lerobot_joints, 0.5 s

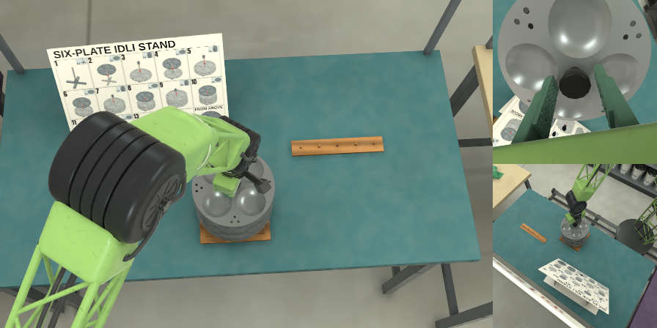R joints -7 48 106 0 26 -100, 841 97 195, 0 0 -100, -96 -29 0, 48. Torso joints 873. Base. Camera 505 -193 1497, 28 21 -93, 62 -78 1
{"j1.pos": -7.1, "j2.pos": 48.0, "j3.pos": 106.1, "j4.pos": -0.4, "j5.pos": 25.8, "j6.pos": -99.5, "grip.pos": 46, "t1.pos": 873.3, "forward.pos": 0.0, "left.pos": 0.0, "turn_left.pos": 0.0}

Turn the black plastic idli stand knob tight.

{"j1.pos": -7.1, "j2.pos": 48.0, "j3.pos": 106.1, "j4.pos": 0.1, "j5.pos": 25.8, "j6.pos": -147.2, "grip.pos": 46, "t1.pos": 873.3, "forward.pos": 0.0, "left.pos": 0.0, "turn_left.pos": 0.0}
